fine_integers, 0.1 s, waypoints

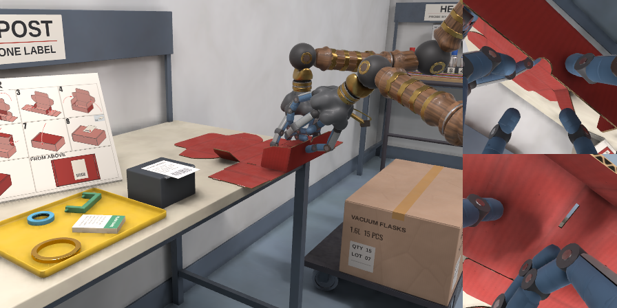R 617 -93 865, 0 -6 -100, 23 97 -6, 174, tips 0 -66 177, -25 0 112, -5 128 169, 17 0 147. L 547 49 945, 73 -11 -67, -66 10 -74, 82, tips 0 52 179, 50 0 179, 0 -50 179, -50 0 179. Base. Camera -36 1197 1264, 56 -78 -29, -81 -59 0
61717,-9330,86513,3630,31126,-978,17426,0,-6611,17730,-2527,1,11201,-521,12775,16943,1656,1,14659,54715,4888,94529,-16087,18713,-8247,8224,0,5192,17903,4976,2,17873,0,-4992,17903,-4963,-41,17878,0,0,0

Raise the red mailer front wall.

61527,-9536,85586,3652,31188,-1572,15924,0,-6615,17771,-2575,1,11330,-540,11466,17629,2032,2,14202,55398,4874,94743,-16119,18668,-8361,6217,0,4130,17626,4983,0,17867,0,-4997,17898,-4972,-42,17873,-1,-23,-8
